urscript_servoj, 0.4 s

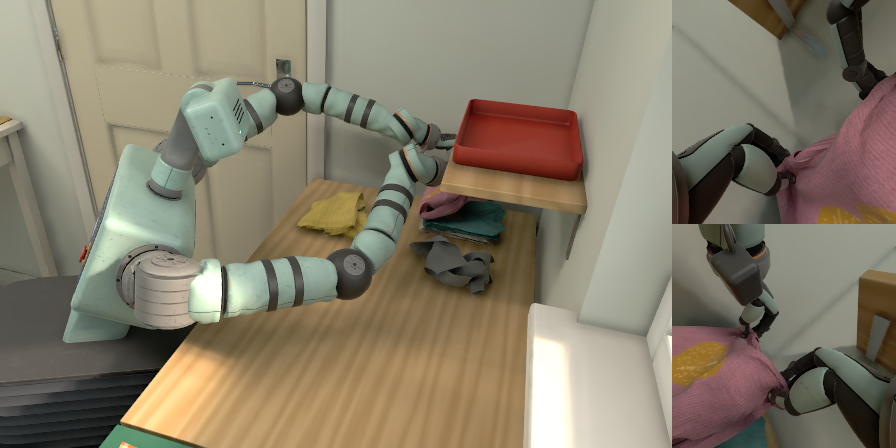R joints 108 19 -41 61 41 -69 60, 806 79 131, 49 15 -86, 82 26 51, 0, tips 18 36 103, 19 50 106, 3 46 104. L joints 137 54 -119 64 68 -24 75, 869 192 131, 51 -7 -86, -85 11 -52, 2, tips 8 -33 103, 18 -47 105, 3 -48 106. Torso joints 38. Base. Camera 280 -977 723, 18 84 -52, 98 -20 2
servoj([1.8831, 0.3393, -0.7072, 1.0642, 0.7146, -1.2058, 1.0498]) # right
rq_move(255) # right
set_thumb([0.018, 0.036, 0.103]) # right
set_index([0.019, 0.050, 0.106]) # right
set_middle([0.003, 0.046, 0.104]) # right
servoj([2.3903, 0.9509, -2.0688, 1.1231, 1.1940, -0.4177, 1.3137]) # left
rq_move(249) # left
set_thumb([0.008, -0.033, 0.103]) # left
set_index([0.018, -0.047, 0.105]) # left
set_middle([0.003, -0.048, 0.106]) # left
set_torso([0.038])
set_base([0.000, 0.000, 0.0000])

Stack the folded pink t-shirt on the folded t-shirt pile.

servoj([1.8686, 0.3453, -0.7128, 1.0562, 0.7004, -1.1606, 1.0327]) # right
set_thumb([0.016, 0.052, 0.096]) # right
set_index([0.017, 0.033, 0.099]) # right
set_middle([0.004, 0.041, 0.102]) # right
servoj([2.3710, 0.9294, -2.0655, 1.0931, 1.1943, -0.4073, 1.3094]) # left
rq_move(254) # left
set_thumb([0.015, -0.051, 0.096]) # left
set_index([0.017, -0.034, 0.099]) # left
set_middle([0.004, -0.041, 0.102]) # left
set_base([0.000, 0.000, 0.0001])
